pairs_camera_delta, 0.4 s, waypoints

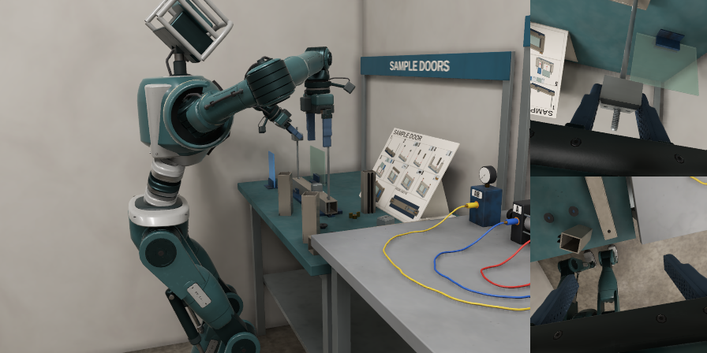R 143 -100 1358, 4 97 22, 24 21 -95, 110. L 131 -169 2078, 72 62 32, -24 -21 95, 42. Base. Camera 546, -4 -97 -22

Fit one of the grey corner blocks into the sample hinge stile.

R: position x=+0 y=+0 z=+0 | L: position x=+3 y=+99 z=+23 rotation rx=+0.0 ry=+0.0 rz=-0.1 grip=-10
